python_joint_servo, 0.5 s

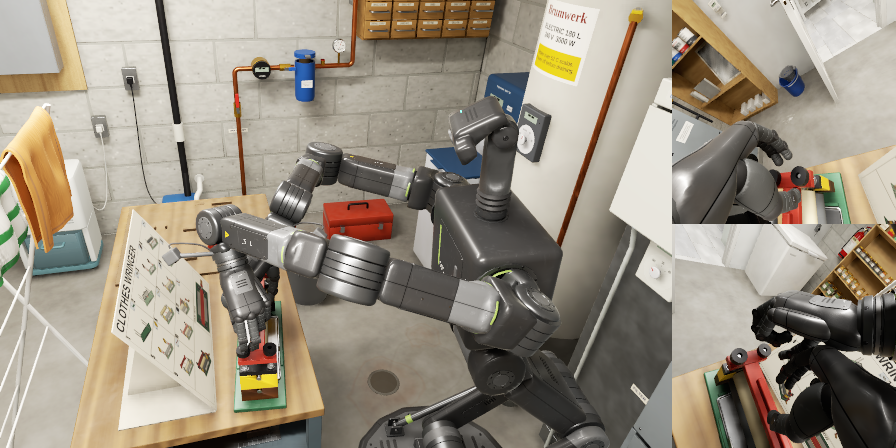R joints 103 23 -82 98 76 -69 40, 501 36 196, -1 1 -100, 77 64 0, 34, tips 15 22 124, 24 71 125, 6 72 126, -10 40 66, -21 39 59. L joints 119 3 -121 58 114 -115 158, 534 120 188, 0 -1 -100, 43 -90 0, 36, tips 14 -20 124, 24 -71 125, 6 -71 125, -10 -40 66, -21 -39 59. Torso joints 240. Base. Camera 443 807 881, -10 -84 -54, -99 10 3
right.servo_j([1.794, 0.393, -1.439, 1.718, 1.329, -1.213, 0.694])
right.gripper.move(0.034)
right.move_thumb(0.015, 0.022, 0.124)
right.move_index(0.024, 0.071, 0.125)
right.move_middle(0.006, 0.072, 0.126)
right.move_ring(-0.010, 0.040, 0.066)
right.move_little(-0.021, 0.039, 0.059)
left.servo_j([2.085, 0.049, -2.113, 1.008, 1.990, -2.009, 2.764])
left.gripper.move(0.036)
left.move_thumb(0.014, -0.020, 0.124)
left.move_index(0.024, -0.071, 0.125)
left.move_middle(0.006, -0.071, 0.125)
left.move_ring(-0.010, -0.040, 0.066)
left.move_little(-0.021, -0.039, 0.059)
torso.move(0.240)
base.move(0.000, 0.000, 0.000)

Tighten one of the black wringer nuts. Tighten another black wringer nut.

right.servo_j([1.679, 0.634, -1.291, 1.523, 1.808, -1.260, -0.384])
right.move_index(0.023, 0.071, 0.125)
right.move_middle(0.007, 0.071, 0.125)
right.move_little(-0.022, 0.039, 0.059)
left.servo_j([2.085, 0.049, -2.113, 1.014, 1.982, -2.012, 2.763])
left.gripper.move(0.034)
left.move_thumb(0.015, -0.023, 0.124)
torso.move(0.239)
